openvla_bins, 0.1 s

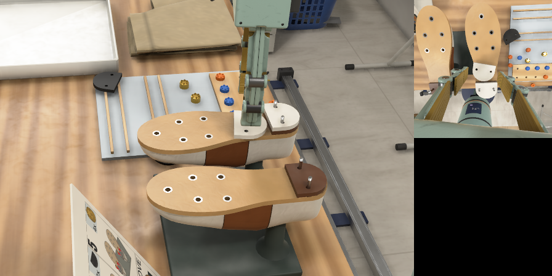R 74 -69 1143, -4 79 61, 0 -61 79, 84. Base. Camera 1737, 5 -78 -62

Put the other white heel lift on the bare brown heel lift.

128 128 128 128 128 128 122 128 128 128
